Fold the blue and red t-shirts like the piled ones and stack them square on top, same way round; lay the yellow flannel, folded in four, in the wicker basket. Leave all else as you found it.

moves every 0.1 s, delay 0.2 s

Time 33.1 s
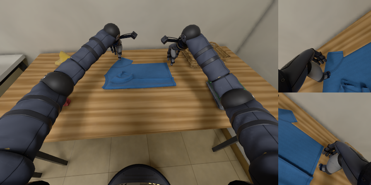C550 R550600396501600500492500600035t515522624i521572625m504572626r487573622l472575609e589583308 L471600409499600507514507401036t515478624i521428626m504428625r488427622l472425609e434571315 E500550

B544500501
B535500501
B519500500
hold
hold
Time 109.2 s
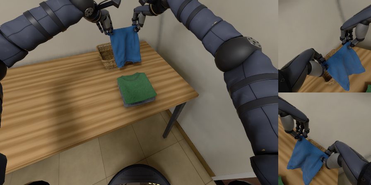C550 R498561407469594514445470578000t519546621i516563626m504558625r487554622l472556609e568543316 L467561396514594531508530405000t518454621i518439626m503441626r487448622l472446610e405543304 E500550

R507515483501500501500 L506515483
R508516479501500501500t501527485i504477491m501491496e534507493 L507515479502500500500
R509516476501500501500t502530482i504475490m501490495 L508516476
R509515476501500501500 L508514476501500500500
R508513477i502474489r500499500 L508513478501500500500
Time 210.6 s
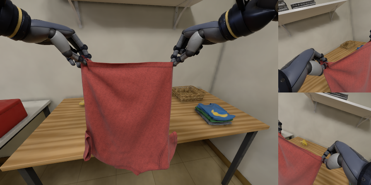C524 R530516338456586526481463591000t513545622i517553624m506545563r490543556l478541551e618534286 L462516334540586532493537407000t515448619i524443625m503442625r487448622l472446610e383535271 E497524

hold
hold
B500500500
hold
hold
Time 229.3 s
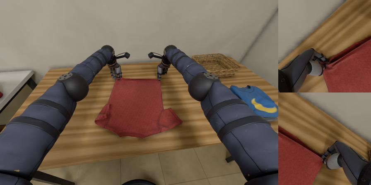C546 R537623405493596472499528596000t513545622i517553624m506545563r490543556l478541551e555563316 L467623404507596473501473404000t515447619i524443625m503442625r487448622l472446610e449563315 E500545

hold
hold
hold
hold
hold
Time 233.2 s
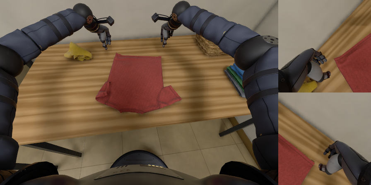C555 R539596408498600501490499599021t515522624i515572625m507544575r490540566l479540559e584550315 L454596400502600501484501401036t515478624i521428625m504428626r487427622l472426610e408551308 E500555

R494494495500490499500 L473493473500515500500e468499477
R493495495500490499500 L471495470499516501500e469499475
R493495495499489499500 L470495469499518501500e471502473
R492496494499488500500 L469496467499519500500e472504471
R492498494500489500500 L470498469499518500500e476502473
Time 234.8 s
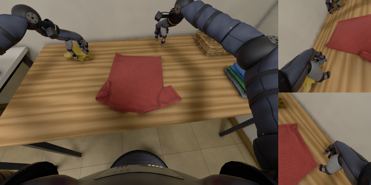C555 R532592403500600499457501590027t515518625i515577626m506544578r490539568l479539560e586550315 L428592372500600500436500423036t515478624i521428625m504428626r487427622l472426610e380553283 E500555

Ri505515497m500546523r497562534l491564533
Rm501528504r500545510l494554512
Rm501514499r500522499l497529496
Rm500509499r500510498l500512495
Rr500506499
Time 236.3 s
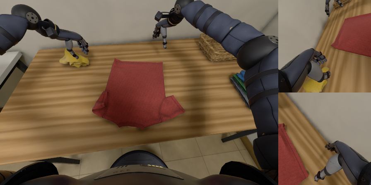C556 R532593402500600498457502590096t515488623i521606624m504606625r488607622l472601604e586550310 L428593371500600499436499423036t515478624i521428625m504428626r487427622l472426610e380553279 E500555

hold
hold
hold
hold
hold
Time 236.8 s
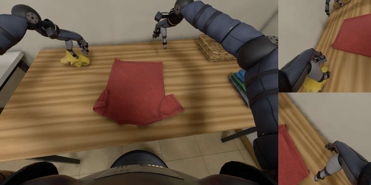C555 R532592403500600500457500590096t515488623i521606624m504606625r488607622l472601604e586550314 L428592372500600500436500423036t515478624i521428625m504428626r487427622l472426610e380553282 E500555

hold
R494501495t500501500i500499500m500498500r500498500l500502499 L506502504500502500500
R486502488500501500500t500503501i500496501m500496500r500496500l499500500 L512503508500504500500
R480500479t500509502m500497500r500496500 L518502509500506500500
R476499473500501500500t500505501i500495501m500496500r500497500l500498501 L521501510500507500500
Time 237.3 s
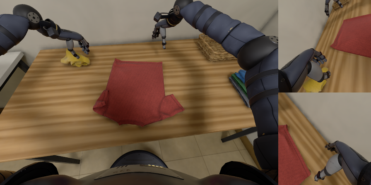C555 R530592401500600500457500590096t515489623i521605624m504605625r488606622l472602604e586550314 L430592373500600500435500424036t515478624i521428625m504428626r487427622l472426610e381553283 E500555

R473499471500501500500t500505501i500496501m500499500r500497500 L523503511500508500500
R473501472500502500500t500512502i500492502m500496501r500495500l501497502 L522504512501507500500
R473502473500502500500t500501500i500499500m500499500l500498501 L521504511501507500500
R473501472t500512501i500494501m500495500r500495500l500496502e497495501 L520504510501507499500
R474500471500501500500t500496499i500501499m500497500r500498500e496492501 L519504510500507499500
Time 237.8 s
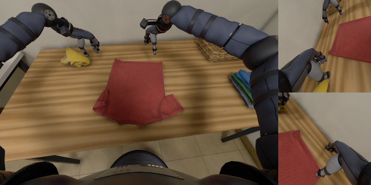C555 R517592387500600501460500592083t515501626i521596626m504600626r488599622l472599605e589549313 L440593379500600500426500433036t515478624i521428625m504428626r487427622l472426610e388554292 E500555

R475500471500502500500t500499499i500498499m500495500r500495500l500497501 L518504510500507500500
R475501471500502501500m500495500l500498501 L517505509501507500500
R475501471500502501500t500500499i500497500m500495500r500495500l500497501 L516506509501506500500
R475502471500502500500t500502499i500496500m500495500 L515506508500506499500
R476502471500502500500t500503500i500495500m500495500r500496500l500496501 L514505507500506499500
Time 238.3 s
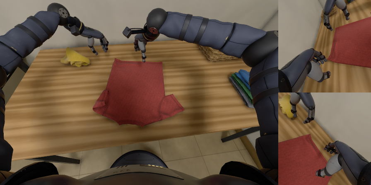C555 R503592372499600501463498593079t515500625i521594625m504594625r488593622l472594607e587546314 L450596385501600501417501444036t515478624i521428625m504428626r487427622l472426610e397556300 E500555

R476502471t500504500m500496500l500498501 L512506507501506500500
R477501471501502500500t500507500i500498500m500498500r500496500l500497501 L511506507501505500500e513500508
R476501470501502500500t501521499i500491500m500495499 L511506506501505499500
R477502470500502500500t500504500i500495500m500496500r500496500l500496500 L509506505501505499500
R477503471500502500500t500503500i500498500m500498500e479498504 L507507505500505500500
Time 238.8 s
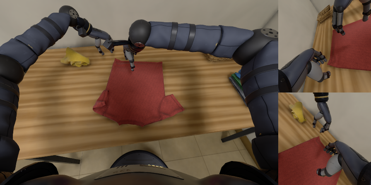C555 R490593356499600503467497594066t515507624i521589625m504588625r488587622l472589609e580546316 L457599389502600501412502453036t515478624i521428625m504428626r487427622l472426610e405558306 E500555

R477503471501502500500t499495500i500499500m500497501r500496500l500497500e480495503 L506507505500505499500
R478504471501502501500m500497500 L506507504500505499500
R479506470501502500500t500501500i500496500m500496500r500497500l500497500 L505508503500504500500
R479508470501502500500t500505500i500498500m500499500 L505508504501504499500
R479511470501502500500t501515498i500494499m500497499r500497500l500497500 L504510503501504499500
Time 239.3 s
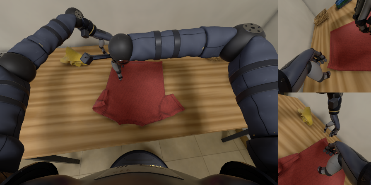C555 R478594341498600504470495595055t515512624i521582625m504582625r488582622l472585609e569544318 L461602391504600501408504461036t515478624i521428625m504428626r487427622l472426610e412559309 E500555

R479513470501502500500t500504500i500497500m500498500 L504510503501504499500
R480515470501502501500t501513498i500491499m500494499r500497500l500497500 L503510503500504499500
R480515469501502501500t500497500i500499500m500500501e470518499 L502510502500503499500
R481515470502503500500t500495500m500498500r500498500l500498500 L502510502500503499500
R485512476t499492501e474517496 L501508501
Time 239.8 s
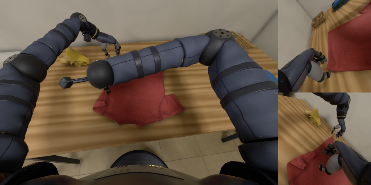C555 R467601324498600507474493596036t516525623i521574625m504577625r488579622l472580609e555548319 L463608393506600502405506468036t515478624i521428625m504428626r487427622l472426610e417562311 E500555

R490509484501501500500e484512497 L501506500500502500500
R496504492m500499500e494505499 L500503501501501500500
Re499501500
R500499500 L500499500
hold
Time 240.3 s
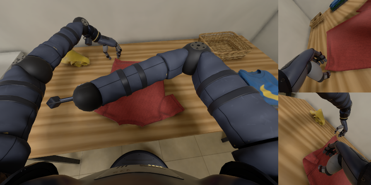C555 R462606315498600509477491597044t515517624i521576625m504576625r488577622l472579609e544555317 L463612394507600502404507471036t515478624i521428625m504428626r487427622l472426610e420564312 E500555

hold
hold
R498503500t500503500i500499500r500498500l500499500 L501503500
R496507500t501510499i500496500m500498500r500497500l500497500e495511498 L501505500
R494511500t500503500i500499500m500499500e495521497 L501508501
R493513500t501513497i500493499m500496499e495526496 L502509501
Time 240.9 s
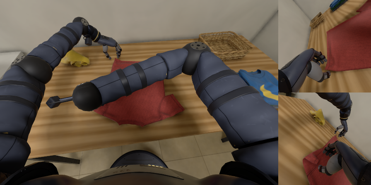C555 R461607315498600509477491597044t515518624i521576625m504576625r488577622l472579609e543556317 L463612394507600502404507471036t515478624i521428625m504428626r487427622l472426610e420564312 E500555

R495514500t499497500i500499500m500498500e496522496 L502510501
R498515500t500504500i500498500e499521496 L501509501
R500516500t499493502i500502501e502522496 L500508500
R500515500500501501500e501518496 L500507500
R500512500e501513497 L500506500
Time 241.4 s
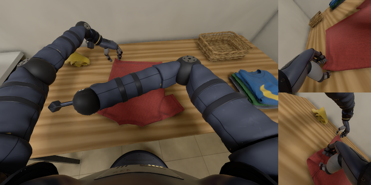C555 R459614315498600508477491597033t515525623i521572625m504573625r488574622l472576609e541567315 L464617394507600502404507471036t515478624i521428625m504428626r487427622l472426610e422566313 E500555

R500508500e501511497
R500505499e501508498 L500502499
hold
L500500500
hold
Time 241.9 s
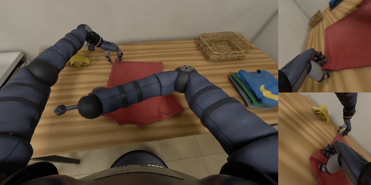C555 R459620315498600508478491597037t515521625i521573625m504573625r488574622l472576609e542574313 L464619394507600502404507471036t515478624i521428625m504428626r487427622l472426610e423568312 E500555

hold
hold
L500503499
L500505500
L500505500
L501503500
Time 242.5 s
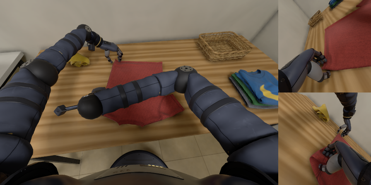C555 R459620315498600508478491597037t515521625i521573625m504573625r488574622l472576609e542575314 L464620394507600502404507471036t515478624i521428625m504428626r487427622l472426610e423568312 E500555

hold
hold
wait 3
L501503500
L502503501
L504503501499500500500t501496500i500502500m500501500r500506500l500506500
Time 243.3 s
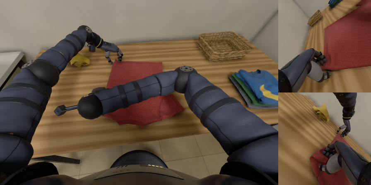C555 R459620315498600508478491597037t515521625i521573625m504573625r488574622l472576609e542575314 L464621394506600502404507471036t515479624i521428625m504428626r487427622l472426610e423568313 E500555

L504503501t501487498i500506499m500504499
L504503501500500501500t502476494i500511497m500506498
L503502501500500501500t503466488i499518495m500510497r500503500l500503500
L503501500500500501500t504467485i499519494m500511497r500503500l500503500
L502501500500500501500t503479489i499515495m500509497r500504500l500504500
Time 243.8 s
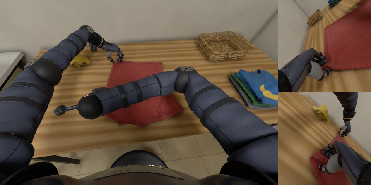C555 R458620315498600508478491597037t515521625i521573625m504573625r488574622l472576609e542574313 L466621395505600502404505471014t516463621i521436624m504433624r487433622l472431610e425568313 E500555

L502501501t503483491i500515494m500507498r500505500l501505500
L503501501499500501500t502486493i500515495m500505499r500505500l501505500
L503502501t503483491i500517494m500505499r500504500l500504500
L503502501t502484492m500505499r500504500l500504500
Lt503481490i499519493m501506499r500503500
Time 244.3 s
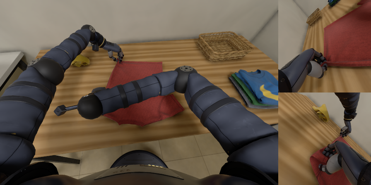C555 R459620315498600508478491597037t515521625i521573625m504573625r488574622l472576609e542574314 L467621395504600501404504471000t517452617i521440624m504442622r487440622l473438610e428567314 E500555

L502503500t502480490r500503500l500503500
Lt503479488i499521492m501506498
L501503500t503478487m500507497r500502500l500502500
Lt502478487i497522491m500508497r500502500l500502500
Lr500502500
